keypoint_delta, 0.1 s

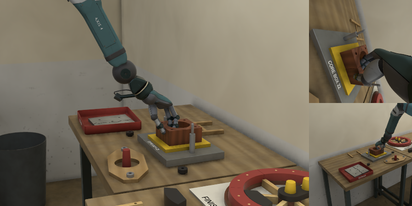R 40 430 1351, 27 91 -32, 77 0 63, 18, tips 15 31 124, 24 64 125, 7 65 125. Base. Camera 1361, 0 24 97, 100 0 0

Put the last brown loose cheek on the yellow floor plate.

R500500500511501508490501491t500499500i500499500m500499500 B500500500
